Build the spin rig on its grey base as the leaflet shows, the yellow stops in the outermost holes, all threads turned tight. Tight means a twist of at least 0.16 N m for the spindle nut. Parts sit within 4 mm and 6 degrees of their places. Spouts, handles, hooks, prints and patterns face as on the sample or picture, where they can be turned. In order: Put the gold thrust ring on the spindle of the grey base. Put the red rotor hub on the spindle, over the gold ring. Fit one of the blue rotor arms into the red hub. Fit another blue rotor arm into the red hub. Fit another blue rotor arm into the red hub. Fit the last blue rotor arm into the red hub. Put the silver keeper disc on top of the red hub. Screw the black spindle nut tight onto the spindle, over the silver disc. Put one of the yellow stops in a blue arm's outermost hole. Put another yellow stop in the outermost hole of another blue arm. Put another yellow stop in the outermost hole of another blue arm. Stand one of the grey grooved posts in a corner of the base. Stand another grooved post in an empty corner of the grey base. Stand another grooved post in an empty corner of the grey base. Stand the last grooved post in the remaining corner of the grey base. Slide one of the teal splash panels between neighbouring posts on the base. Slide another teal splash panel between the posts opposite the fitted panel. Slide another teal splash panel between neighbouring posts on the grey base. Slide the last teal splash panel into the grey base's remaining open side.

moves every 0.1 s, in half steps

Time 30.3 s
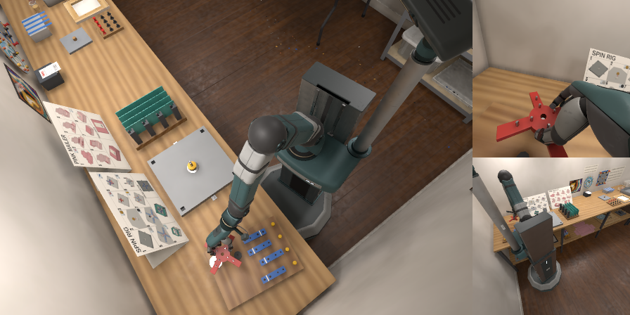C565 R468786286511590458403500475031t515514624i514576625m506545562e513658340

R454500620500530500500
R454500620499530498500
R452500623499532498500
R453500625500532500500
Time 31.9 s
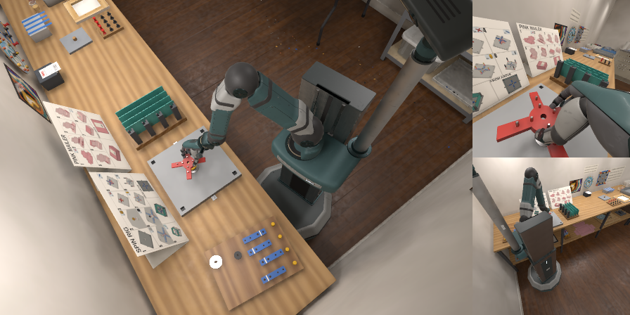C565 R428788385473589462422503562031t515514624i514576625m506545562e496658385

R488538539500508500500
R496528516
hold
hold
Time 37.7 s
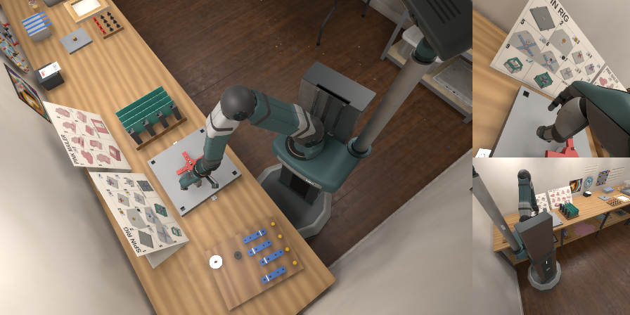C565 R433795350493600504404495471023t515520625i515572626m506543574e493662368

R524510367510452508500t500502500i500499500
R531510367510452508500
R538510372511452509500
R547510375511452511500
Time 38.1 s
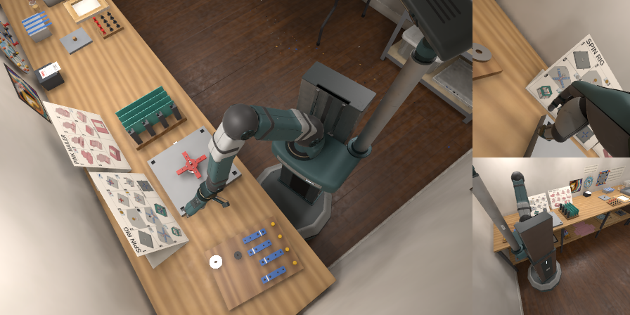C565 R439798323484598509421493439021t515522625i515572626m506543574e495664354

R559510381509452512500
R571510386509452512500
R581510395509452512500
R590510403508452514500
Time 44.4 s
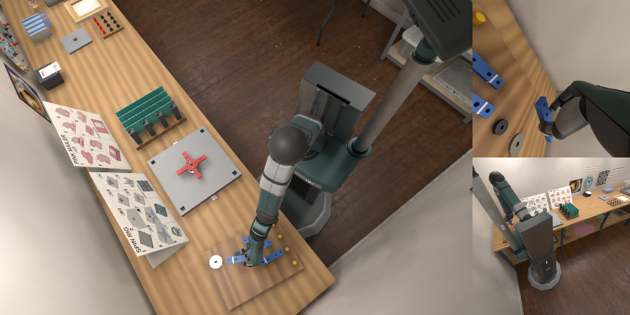C565 R488786278440579490515499401010t516529624i515562626m507545563e525657332

R380502545500530500500t502518495i503482494
R382502546500528500500
R386502554499528502500
R388500561499528502500
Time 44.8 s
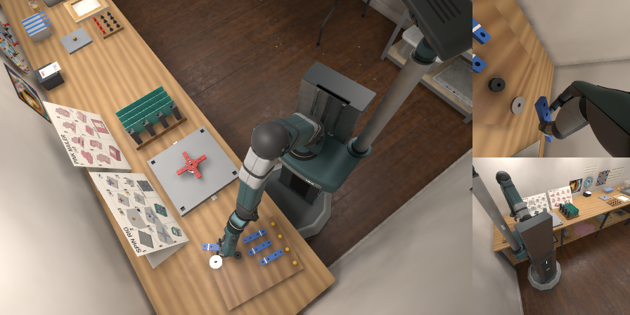C565 R466786287439579501496499400010t516529624i515562626m507545563e515659337

R393500570501528502500
R399502579501528502500
R409502587501528502500
R416500595501528502500
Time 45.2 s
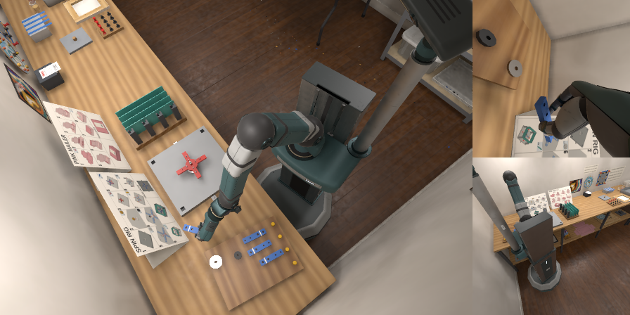C565 R445786303440579513476498403010t516529624i515562626m507545563e505660344

R426500603501528502500
R436502608501528502500
R446502614501528502500
R455502618501528502500
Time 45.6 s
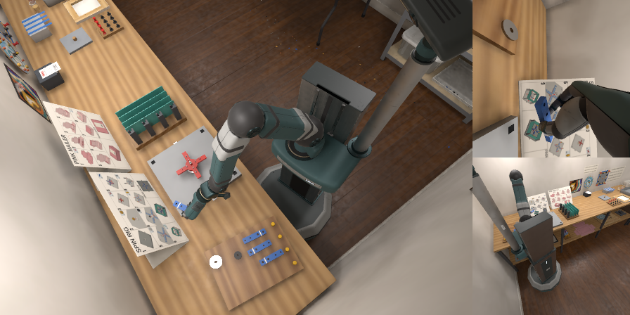C565 R430786328444579526455497411010t516529624i515562626m507545563e499661354

R464500621501526502500
R473500623501526502500
R478500624501528502500
R480500626501528502500
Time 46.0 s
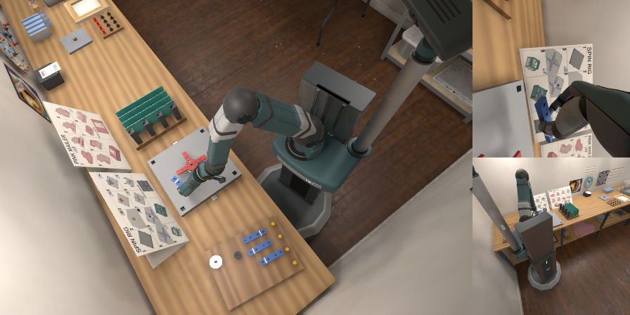C565 R425786354450578536438497422010t516529624i515562626m507545563e495660365

R482500627501528502500t501518494
R484500626501528502500
R484502625502528499500
R481504623502526499500
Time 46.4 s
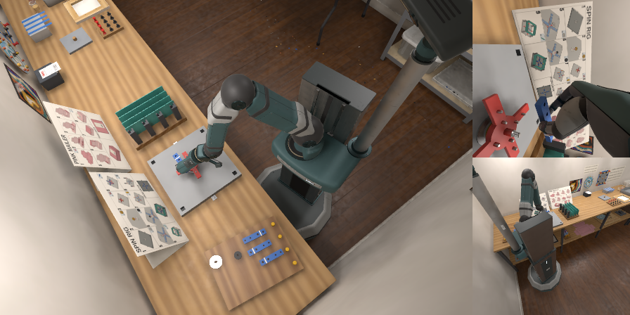C565 R421786380458578546423497436009t515529624i515562626m507545563e493661376

R483522614501524502500
R489542596501520502500
R493550560502512499500
R497548528
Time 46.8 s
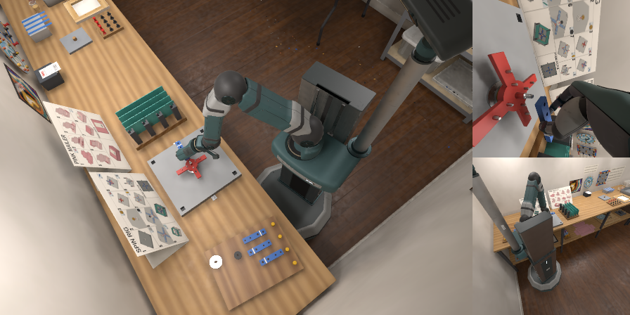C565 R419794396463578551416497445009t515529624i515562626m507545563e487667385

R500530508501502502500t501514496i503484495
Rt500509498i502489497
Rt499508498i501491497
Rt500508498
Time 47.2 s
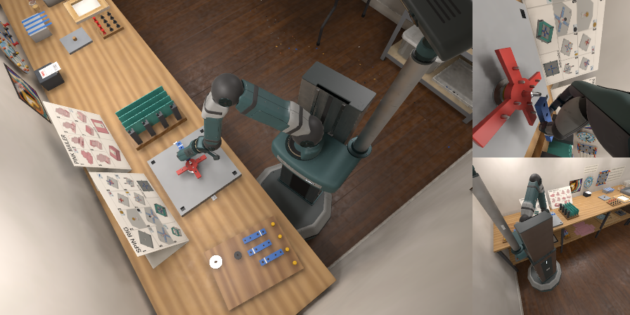C565 R419797397463578551416496446010t515528624i515562626m507545563e485670386

R500500500
R500504500502498499500t501509498
R500508500504496499500
R500512500
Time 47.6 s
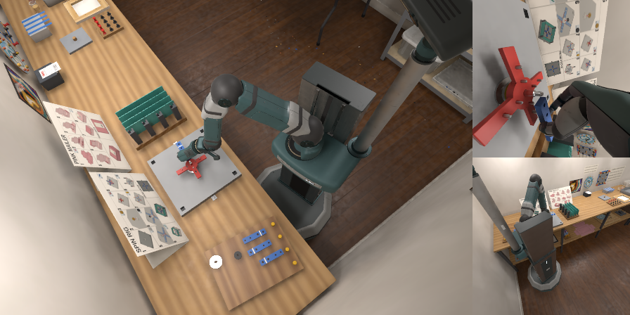C565 R419798398463577552417497445010t515528624i515562626m507545563e484671386

R500514500
R500512500
R500510500
R500510500
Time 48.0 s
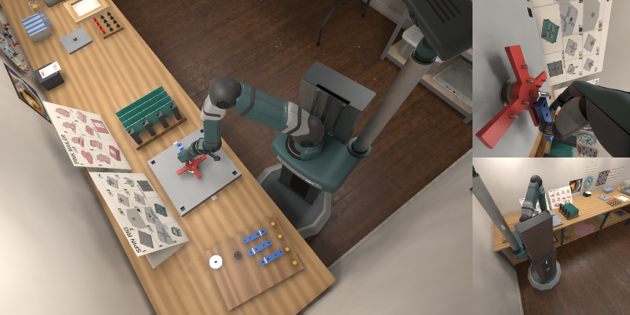C565 R419801398463577552417497445010t515528624i515562626m507545563e482673386

R500510500
R500510500
R500512500
hold
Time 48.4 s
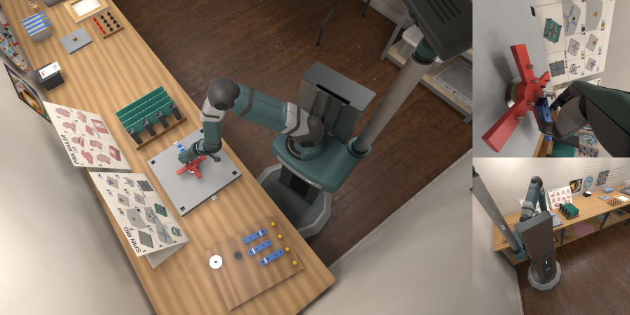C565 R419803398463577552417497445010t515528624i515562626m507545563e481675387

hold
hold
Rt501507498i501493498
R500500500499500498500t500502500i500498500
R499500504499502496500t500499500i500501500
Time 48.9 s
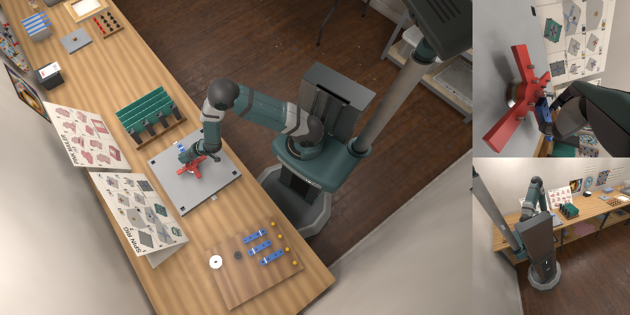C565 R419804398463577552417498445011t515528624i515563626m507545563e481675387

R499500511498502494500t500497500i500503500
R502500516497506495500t500495500i500505500
R511500518495508495500t500488500i500514499m500499505
R520498520495510495500t500492500m500499506
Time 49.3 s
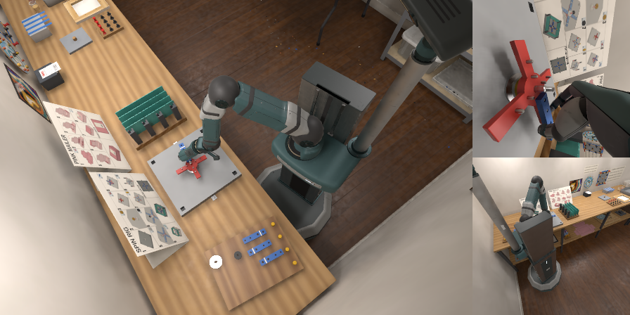C565 R420804400468580551415500448021t515522625i515570626m507544564e482674388

R529498521492512494500i500507500m500500506
R536498517488516493500i500501500m499500506
R540498512486516493500m499500505
R543498505486516493500i500498500
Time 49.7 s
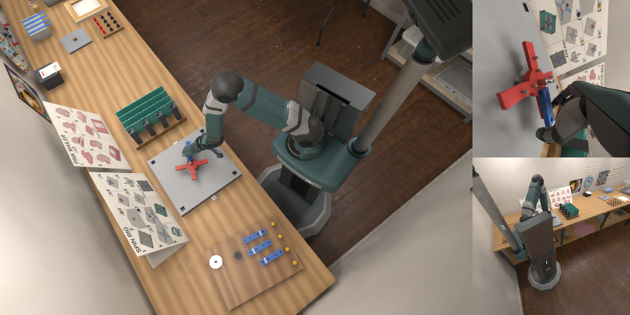C565 R427804404477585548410500457029t515517624i515578625m506544572e485671391

R539498498486514493500m500500502
R529498494488512495500i500498500
R523500494491510496500
R515500494493506498500
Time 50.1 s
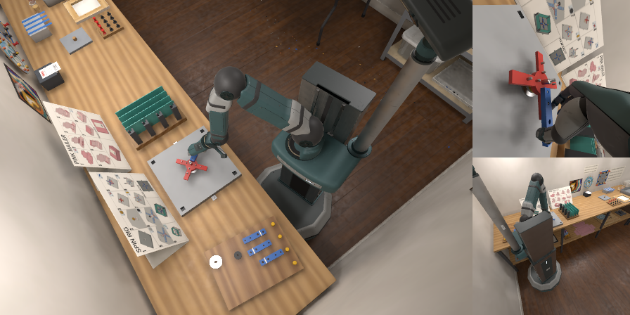C565 R434803403485590541406500466028t515517624i515577625m506544574e487668391

R511498495495504497500
R505488497
R502474499
R500460500
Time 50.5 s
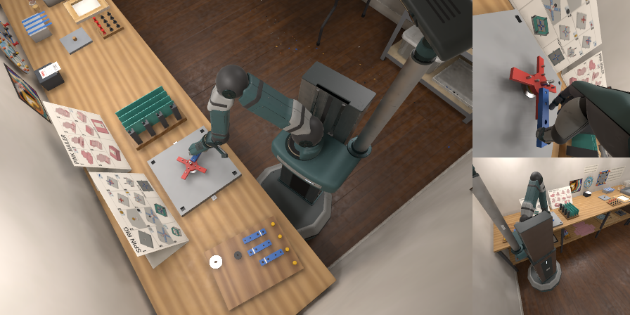C565 R436801402487591539405500468028t515517624i515576625m506544574e489666390

R500450500
R500450500
R498458501
R500476500
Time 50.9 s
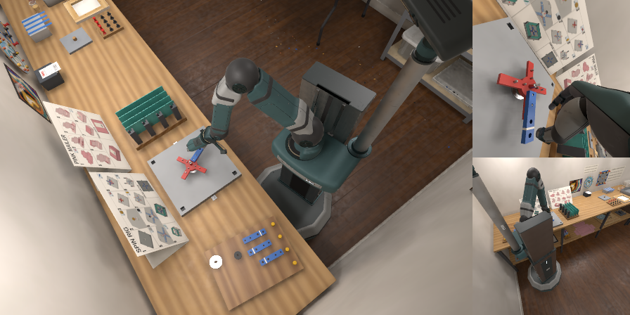C565 R436792402486591540405500468028t515517624i515576625m506544574e497658389

R500492500
hold
hold
hold
B499500504
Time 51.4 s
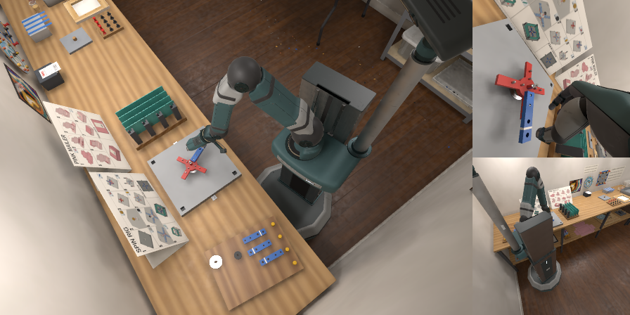C565 R436790402487591540405500468028t515517624i515576625m506544574e498657389

B499500511
B498500520
B496500528
B495500535
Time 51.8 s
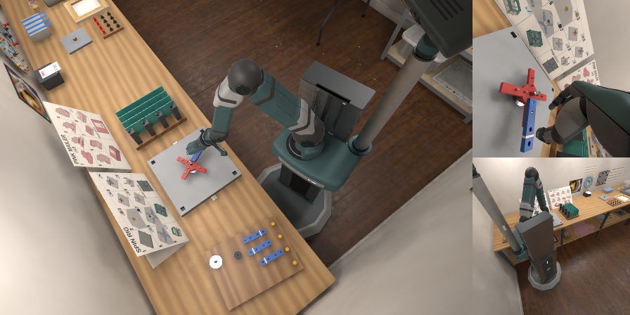C565 R436790396485591539407500463028t515517624i515576625m506544574e499657386

B494500542
R499500498 B494500549
B493500555
B492500560
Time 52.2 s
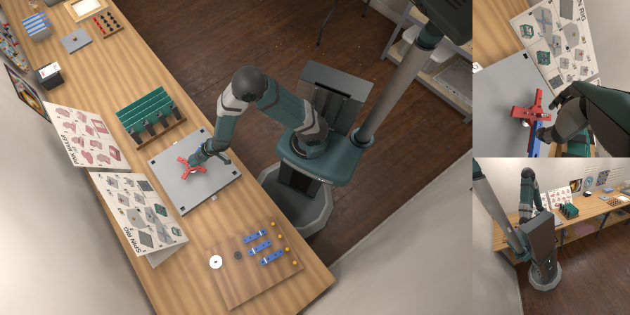C565 R438790380479591536414500450028t515517624i515576625m506544574e502657379

B491499566
B490499571
R501500498 B490499574
B490499577
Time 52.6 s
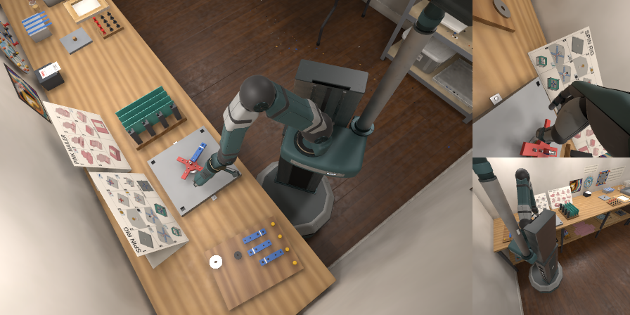C565 R446790358472591531426500433028t515517624i515576625m506544574e508657371

B489499580
B489499582
B489499583
B489499583
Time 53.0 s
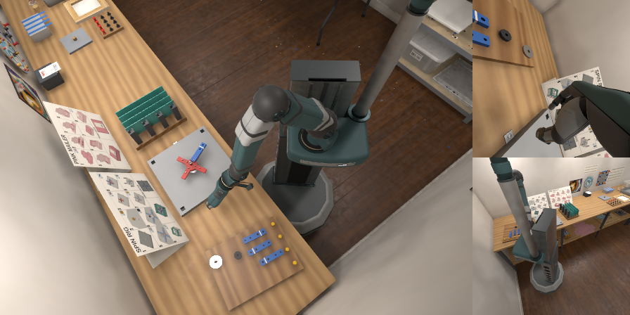C565 R460790334465591523445500416028t515517624i515576625m506544574e517657362

B489499582
B489499581
B489499579
B490499576
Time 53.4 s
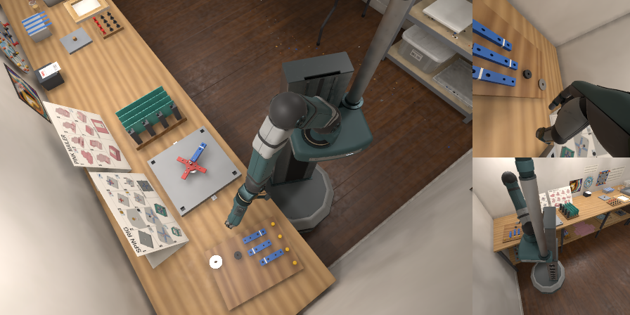C565 R480790316461591514467500405028t515517624i515576625m506544574e528657356

B490499572
B491499567
B492499563
R500500500 B492499557
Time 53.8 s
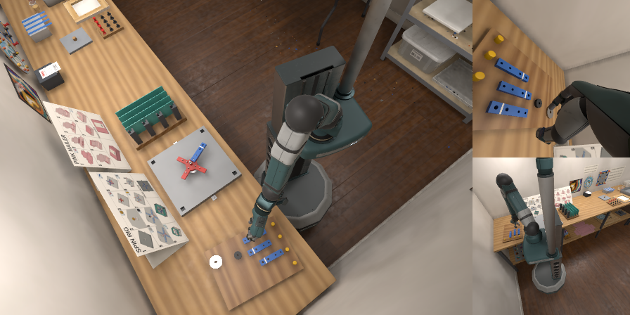C565 R499790304459591505488500401028t515517624i515576625m506544574e538657354

B493500551
B494500544
B495500538
R499500498 B496500531
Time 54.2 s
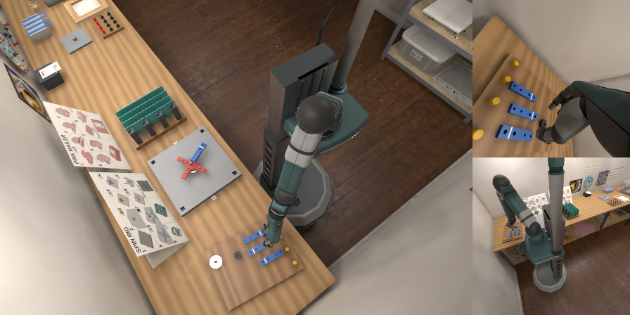C565 R513790298458591499502500400028t515517624i515576625m506544574e545657353

B497500524
R500500500 B498500516
R498500501 B499500507
B495500500
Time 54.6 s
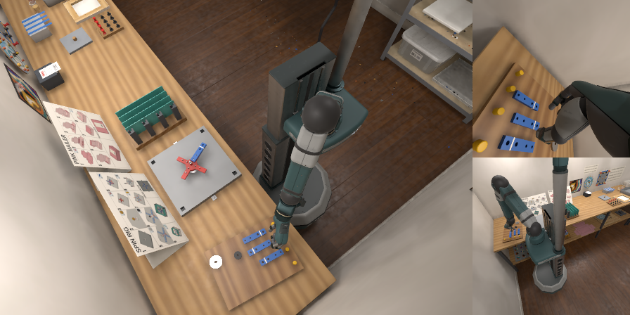C565 R518790297458591497507500400028t515517624i515576625m506544574e548657353

R500500500 B485500493
B471500486
B458501479
B448501475
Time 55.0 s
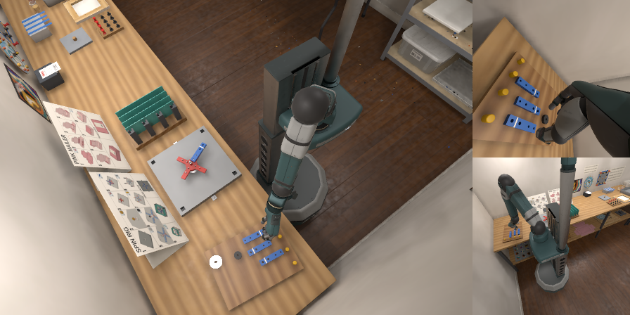C565 R508790308458591499503500400028t515517624i515576625m506544574e539657363

B442501473
B439501472
B440502472
B443502474
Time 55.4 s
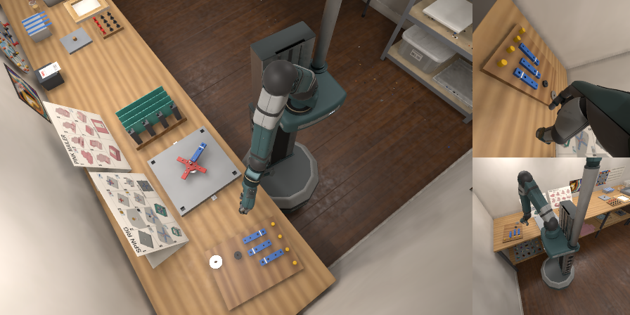C565 R488790331458591502496500400028t515517624i515576625m506544574e521657387

R500500500 B450501478
B459501484
R501500498 B471500488
B486500494
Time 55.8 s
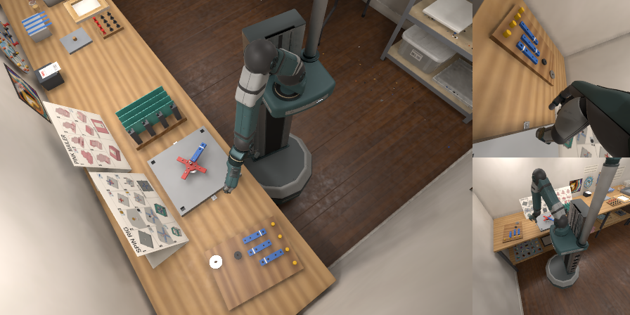C565 R471790355459591504489500401028t515517624i515576625m506544574e510657405

hold
hold
hold
hold
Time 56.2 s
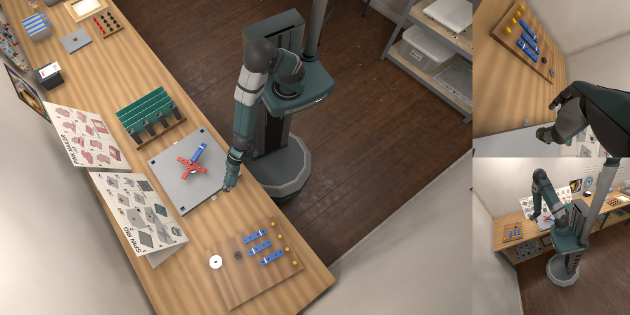C565 R471790355458591505489500401028t515517624i515576625m506544574e509657406

hold
hold
R512504482501494502500t500501500i500499500
R524510460501486504500t501505499i501495499
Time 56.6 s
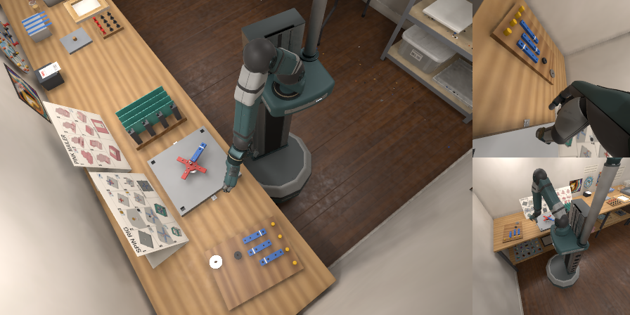C565 R471790355458591505489500401028t515517624i515576625m506544574e510658405

R540518433500478506500t500505500i500496500
R553522413498472507500t501505499i501495499
R561524403498470509500t500501500i500499500
R566526397498470509500t500505499i500495499m500500499
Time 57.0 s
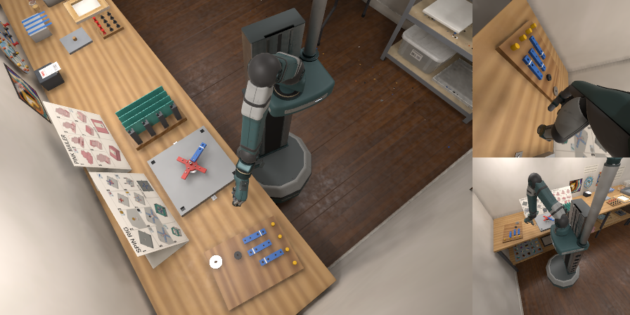C565 R482794337453588495510500400020t515522624i516571625m506544574e514664395

R567526395498470509500t500498501i499502501m500500501
R569528394498472509500t500505500i500496500m500500499
R569526394496474507500t500498501i500502501m500500501
R569526394496474507500
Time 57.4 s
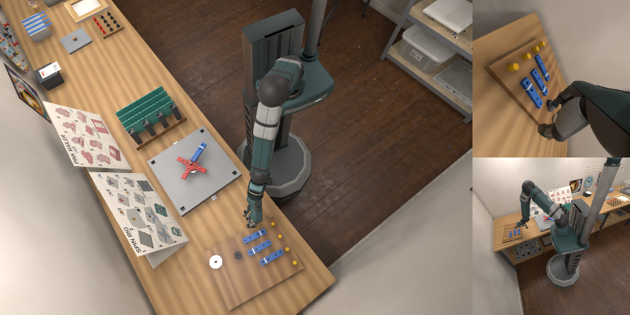C565 R495800314450585484531500405017t515525624i516570625m506543574e520673384

R566526399496476509500t500497500
R561526405496478507500
R547526429497484505500
R530526459499490502500
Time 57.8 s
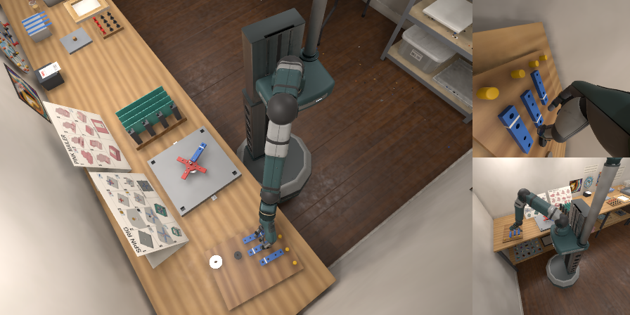C565 R507806294448582475545501411021t515522624i516572626m506543575e526684375

R516516481
R507506494498498501500
hold
R502500501
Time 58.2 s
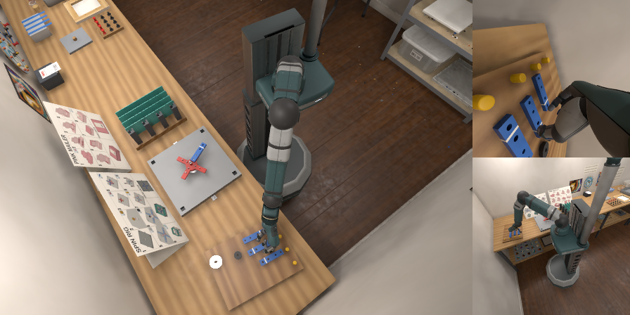C565 R509808292448581473547500412021t515522624i516572626m506543575e527687374

R502502501
R500512500
R500522500501502498500
R501528502
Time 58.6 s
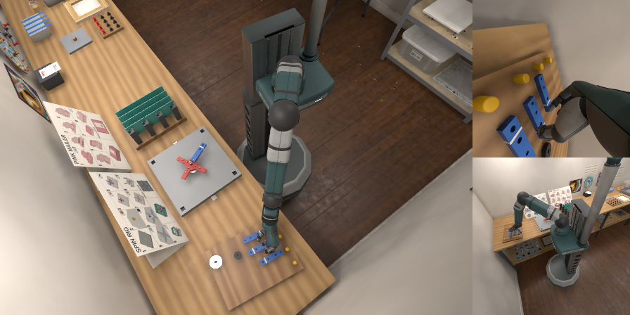C565 R509810292449582473546500411021t515522624i516572626m506543575e527688373

R500528500500500500500
R500524500
R502516499
R502510499
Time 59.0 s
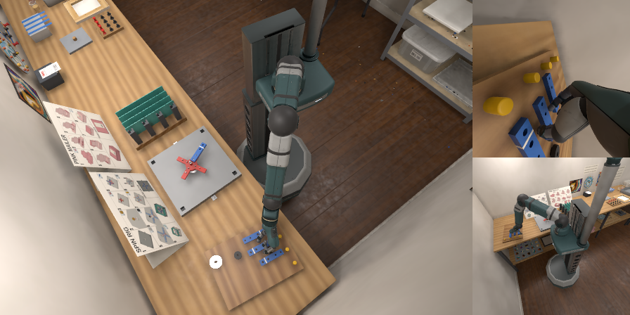C565 R509816292449582473546500411021t515522624i516572626m506543575e527693371

R500504500
hold
Rt500505500i500494500
hold
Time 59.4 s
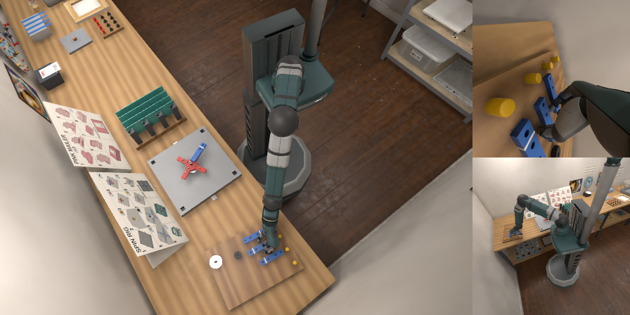C565 R509816292449582473546500411018t515524624i515570626m506543575e527693371

Rt500505500i500493499
Rt500504500i500493499
Rt500504500i500494500
R500502500t500504500
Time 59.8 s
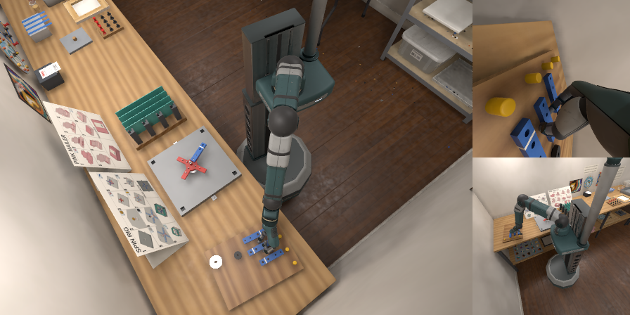C565 R509816292449582473546500411011t515528625i515564626m506543575e527693371

Rt501503499i501497499m500500499
Rt501509498i502491497m500500497
Rt502515495i503485494
Rt502516495i503484494m500500497
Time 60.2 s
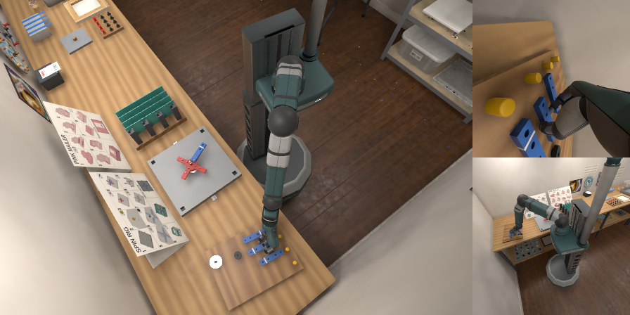C565 R509816292449582473546500411009t515529624i516563625m506544572e527693371

Rt501517495i502484495m500500497
Rm500500497
Rm500500497
Rm500500497
hold
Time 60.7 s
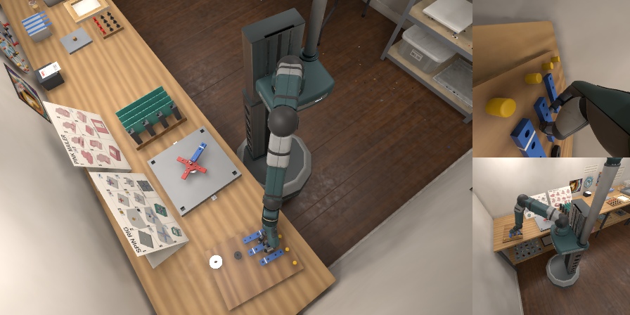C565 R509816292449582473546500411009t515529624i515563625m506544567e527693371

R498500501t502516495m500500497
R498492501
R500482500t502514496i502486495m500500497
R500470500t501508498i501491497
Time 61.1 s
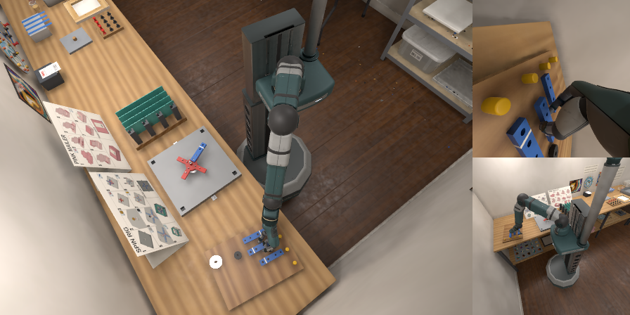C565 R509814292449582473546500411009t515529624i515563625m506544564e527691372

R500464500t501507499i501493498m500501498
R499464498
R500470500
R500482500
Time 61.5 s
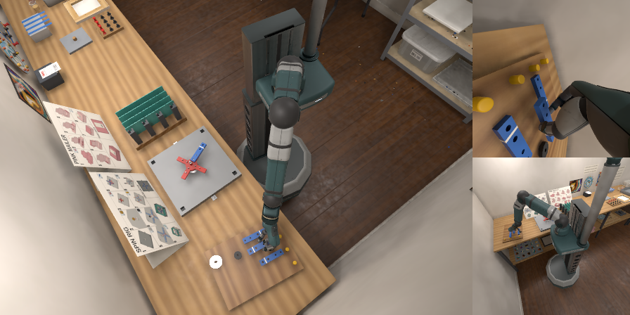C565 R509807292449582473546500411011t515528625i515563625m506545563e528686374

hold
hold
hold
hold
R499478502
